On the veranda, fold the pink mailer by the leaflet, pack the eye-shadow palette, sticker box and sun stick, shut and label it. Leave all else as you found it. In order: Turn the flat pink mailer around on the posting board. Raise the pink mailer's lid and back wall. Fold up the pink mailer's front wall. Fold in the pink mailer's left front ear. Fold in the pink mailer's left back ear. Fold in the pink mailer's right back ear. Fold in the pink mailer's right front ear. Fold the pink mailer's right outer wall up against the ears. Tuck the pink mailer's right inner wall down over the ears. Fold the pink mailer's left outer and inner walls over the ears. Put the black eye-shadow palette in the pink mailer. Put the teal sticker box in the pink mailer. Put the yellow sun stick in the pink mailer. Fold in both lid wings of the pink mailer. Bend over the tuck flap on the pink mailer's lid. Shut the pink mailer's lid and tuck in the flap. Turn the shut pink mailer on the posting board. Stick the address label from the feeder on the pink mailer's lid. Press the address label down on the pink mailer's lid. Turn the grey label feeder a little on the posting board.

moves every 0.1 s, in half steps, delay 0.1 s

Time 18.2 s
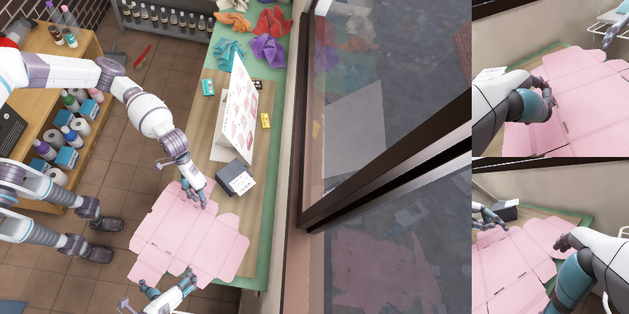C564 R473765255485580558599507516119t522476646i530640647m507643648e346741196 L480771335486595472412501547000t544404617i540364650m507450580e387726447

R593494472494526487500 L440522476478518471500
R594496470495526488500 L432524469481516470500
R594496470496524486500 L422522456487512467500
R594498470498524485500 L413520444495506465500
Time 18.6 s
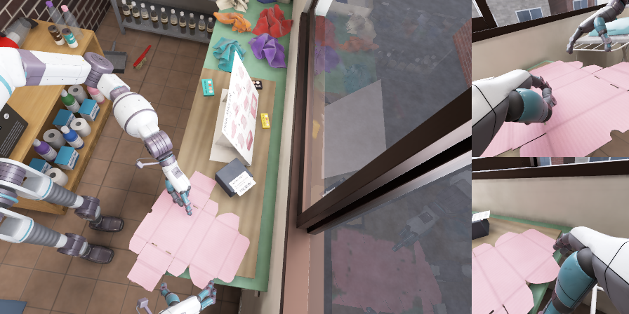C564 R493764248501582557600500498119t522476646i530640647m506641648e355742201 L467775328503592461421526555000t544404617i540364650m507450580e372730451

R590500474499524483500 L412516436508498467500
R583502477500524481500 L421510437519490472500
R569506485501522479500 L441504442528486480500
R551510493501520479500 L459504452530484488500
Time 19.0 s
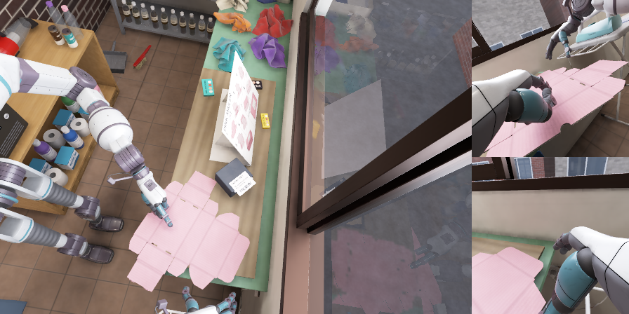C564 R511764243520581556598488483119t522476646i530640647m506641648e362744208 L452778316523593471424535555000t544404617i540364650m507450580e351746437

R529508498501514487500 L481502473520488493500
R511506502501506494500
R502502501
hold
